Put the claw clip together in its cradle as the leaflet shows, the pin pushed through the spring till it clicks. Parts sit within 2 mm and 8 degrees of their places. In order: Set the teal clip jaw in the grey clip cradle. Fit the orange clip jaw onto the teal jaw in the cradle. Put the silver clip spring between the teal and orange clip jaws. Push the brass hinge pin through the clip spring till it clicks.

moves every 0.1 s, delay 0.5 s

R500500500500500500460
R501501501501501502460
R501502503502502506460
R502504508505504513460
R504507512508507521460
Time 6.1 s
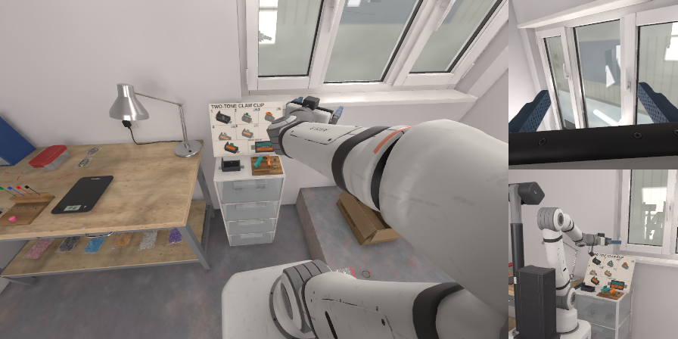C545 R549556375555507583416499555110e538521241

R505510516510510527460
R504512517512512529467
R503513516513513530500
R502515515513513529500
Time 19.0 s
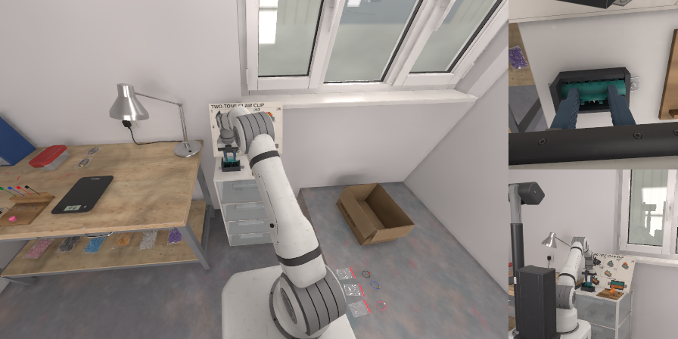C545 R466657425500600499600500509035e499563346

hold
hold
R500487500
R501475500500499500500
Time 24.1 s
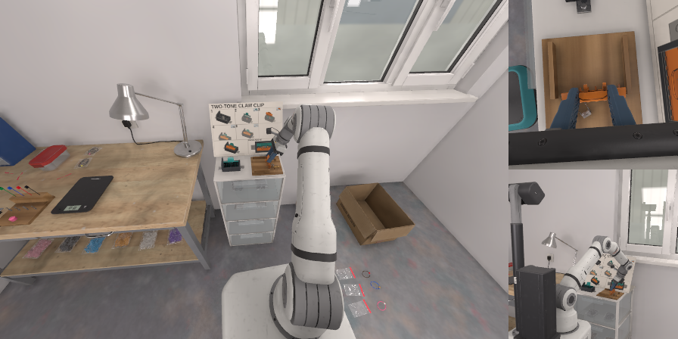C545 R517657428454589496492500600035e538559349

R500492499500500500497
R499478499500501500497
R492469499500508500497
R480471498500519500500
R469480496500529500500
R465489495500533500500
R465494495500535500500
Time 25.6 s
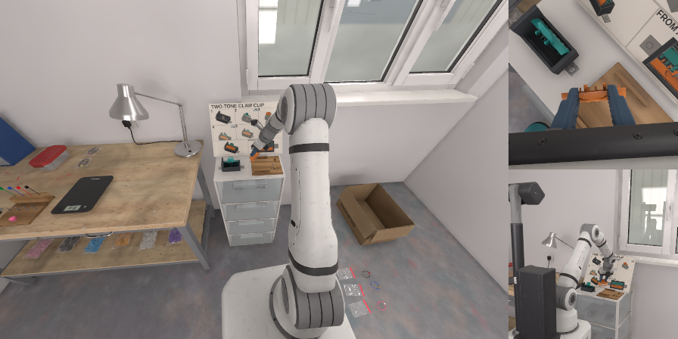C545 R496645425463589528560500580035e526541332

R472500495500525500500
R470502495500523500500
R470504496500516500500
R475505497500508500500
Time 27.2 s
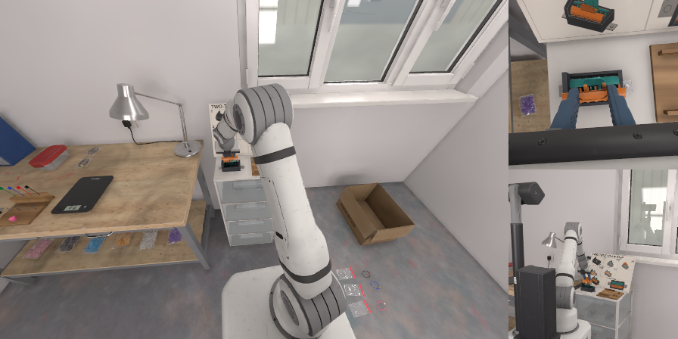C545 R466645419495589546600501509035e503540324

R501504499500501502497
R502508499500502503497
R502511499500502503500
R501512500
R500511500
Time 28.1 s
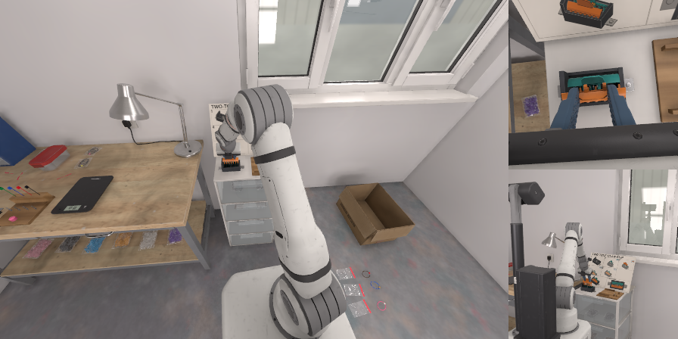C545 R467649419493589546600504507035e504540325

R499509500
R500508499500500499500
R500507499
R500505499
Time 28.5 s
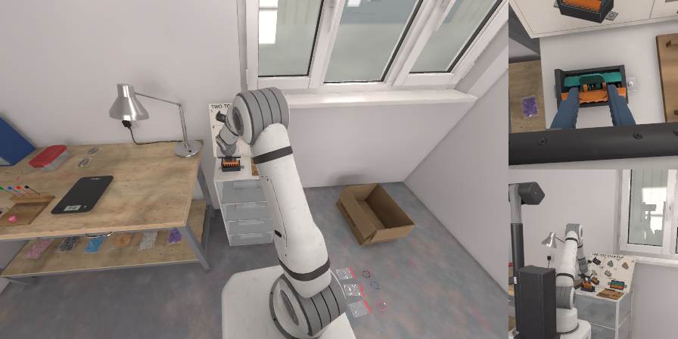C545 R466653419494589546600504507035e503542327

R500504500
hold
hold
R500501500500500500512
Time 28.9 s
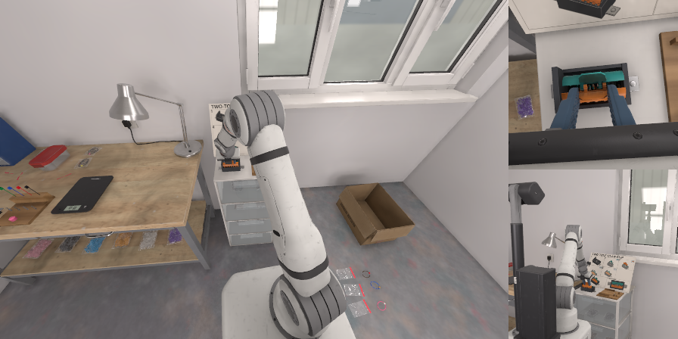C545 R466656419496589546600501507035e501544329

hold
hold
R500499500
hold
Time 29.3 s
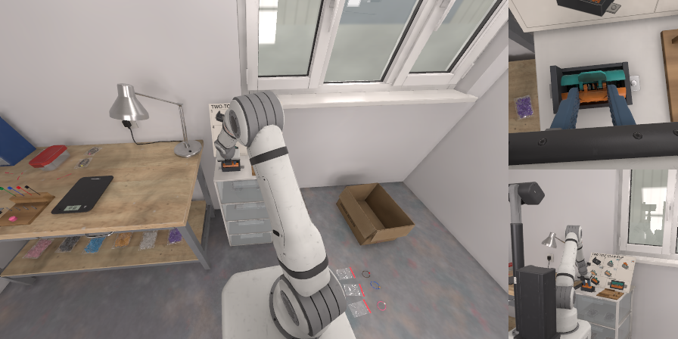C545 R466657419496589546600501507035e500545330

hold
hold
R501489494
R502477488
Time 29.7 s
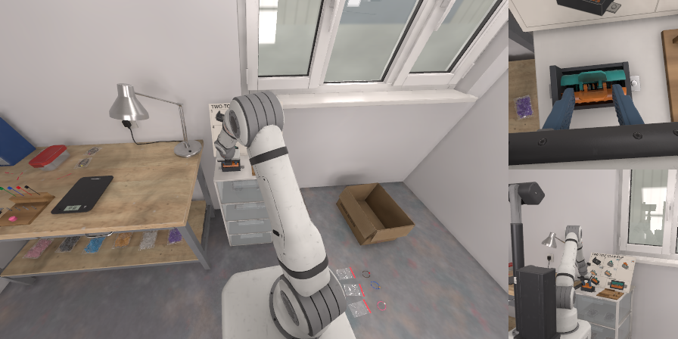C545 R466658419496589546600501507047e500545330

R506467485499499500500
R513468487497497499500
R529477496493493499500
R544487505489490499500
R553492512487487498500
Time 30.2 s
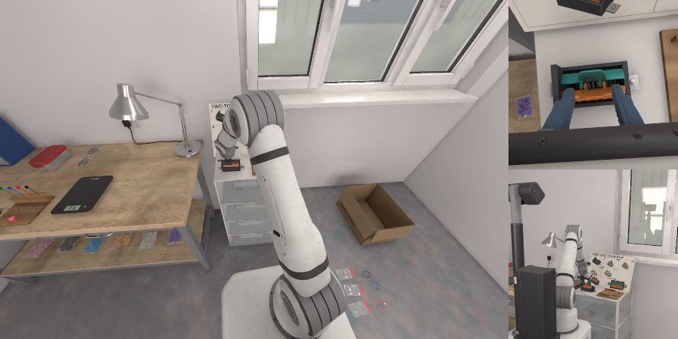C545 R466655418496589546600501507047e501544328

R555492514486486497500
R556492513486486496500
R557493512487486496500
R557501513488486495500
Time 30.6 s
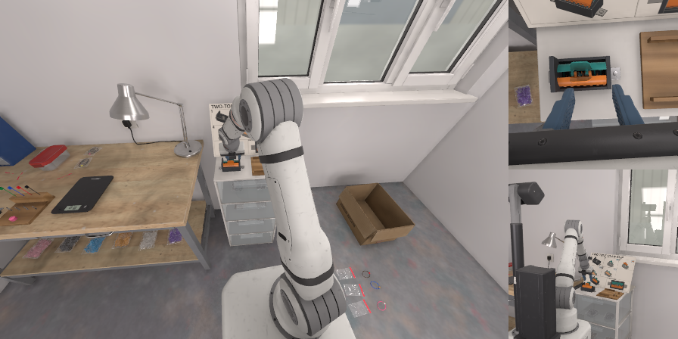C545 R474644415494591540599501513047e507536322

R555510512488487494500
R548526511489489494500
R540537509492491495500
R529537506494493496500
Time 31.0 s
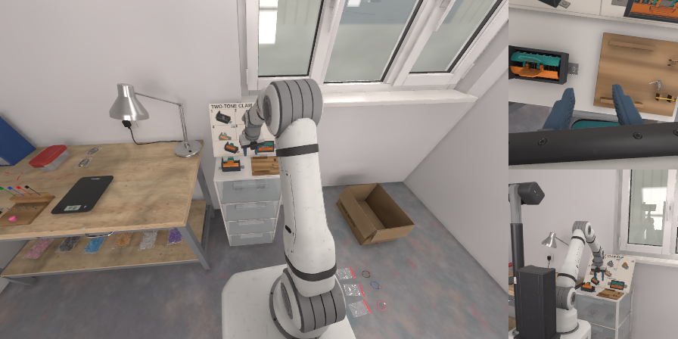C545 R496641420492597521595501531047e517538327

R520527504496495497500
R510515502
hold
hold
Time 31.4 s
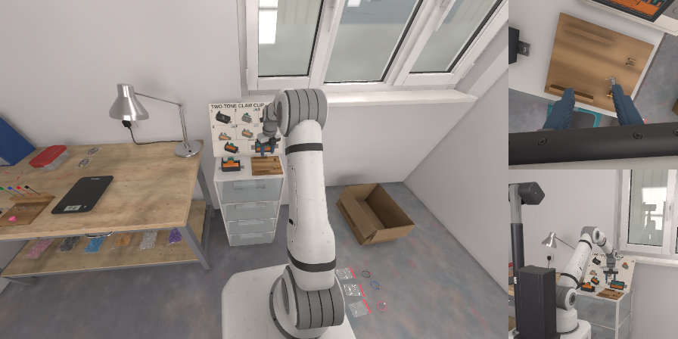C545 R517647425497600505588501547047e525546337

hold
hold
R500507500500500500470
R499514499
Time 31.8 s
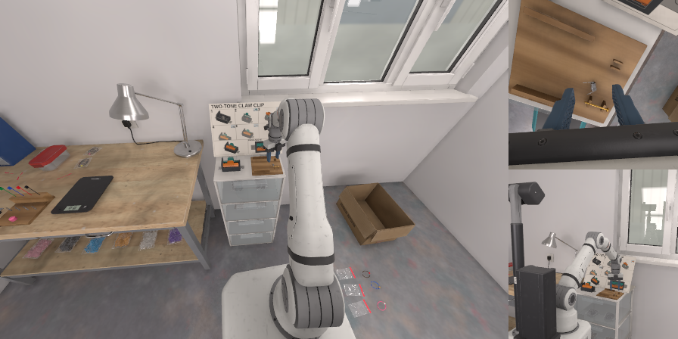C545 R524657426500600500585500552047e528554345

R499518499
R499515500
R500512500
R500510500
hold
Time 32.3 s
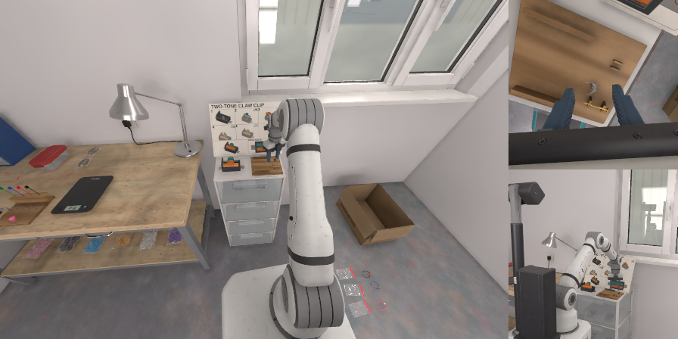C545 R524658427500600500585500552047e528554345

R500502500
hold
hold
R500500500500501500497
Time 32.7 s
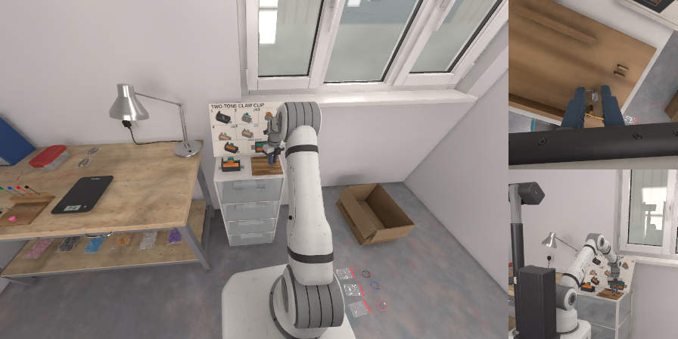C545 R524664426500600500585500552017e528557347

R500500499500501500496
hold
R500500500500500500497
hold
R501500500500500500497
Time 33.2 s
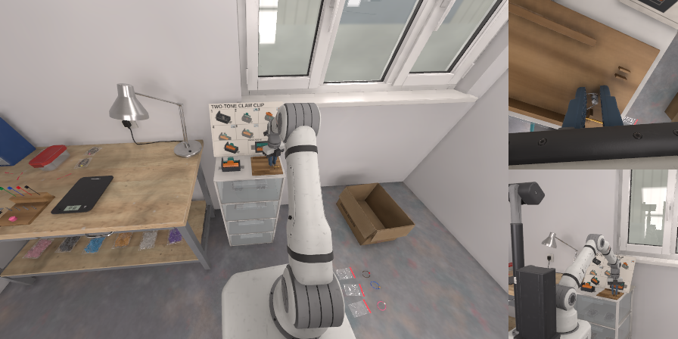C545 R524666426500600500585500552017e528557348

hold
hold
hold
hold
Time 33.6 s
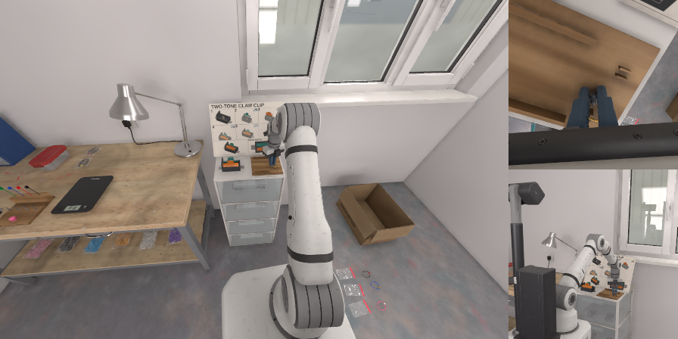C545 R524666426500600500586500551010e528557348

R494499504500499500500
R489499507500498500500
R491500506
R497500502
R500499500
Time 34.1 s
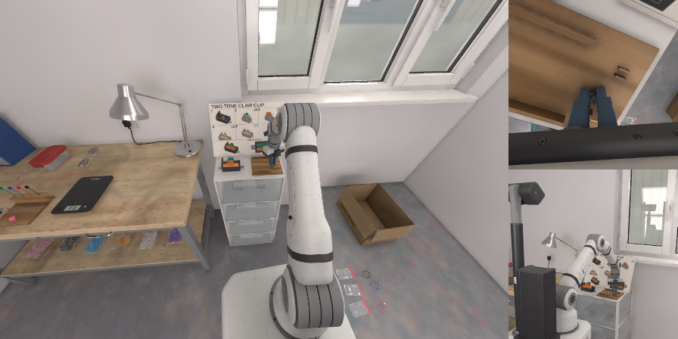C545 R524666426500600500586500551009e528557348

hold
hold
R500500500500500500509
hold
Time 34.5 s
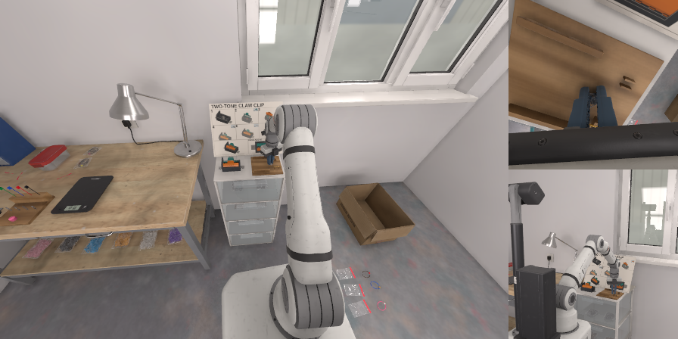C545 R521666428500600500585500553009e527559349

hold
hold
hold
hold
